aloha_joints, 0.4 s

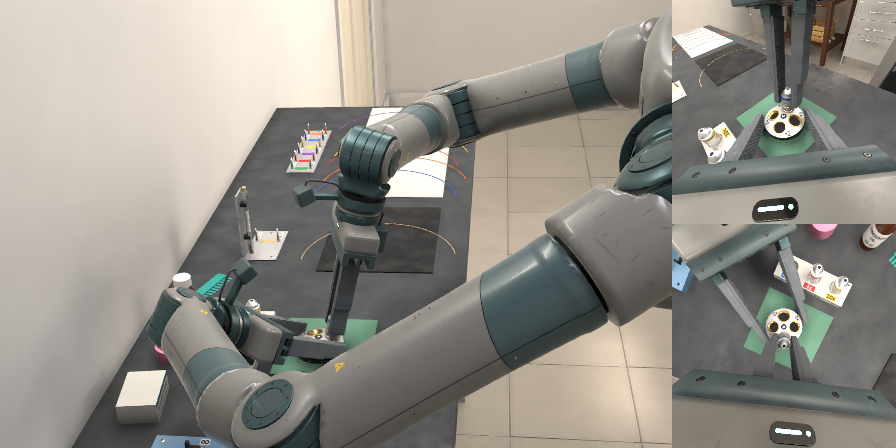R joints 65 24 -77 117 -121 92 59, 539 -14 898, 20 15 -97, 47 -88 -4, 22. L joints 58 29 -73 78 -59 71 -84, 563 6 874, -39 -75 -53, -89 46 0, 75. Torso joints 740. Base. Camera 85 1085 1650, 33 -83 -45, -94 -34 -7
[1.018, 0.509, -1.271, 1.367, -1.037, 1.244, -1.468, 0.58, 1.137, 0.419, -1.345, 2.038, -2.115, 1.611, 1.032, 0.17, 0.740, 0.000, 0.000, 0.000]

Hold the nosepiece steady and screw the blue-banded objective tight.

[1.017, 0.509, -1.271, 1.367, -1.036, 1.246, -1.468, 0.53, 0.960, 0.365, -1.127, 2.042, -2.223, 1.786, 2.033, 0.14, 0.740, 0.000, 0.000, 0.000]
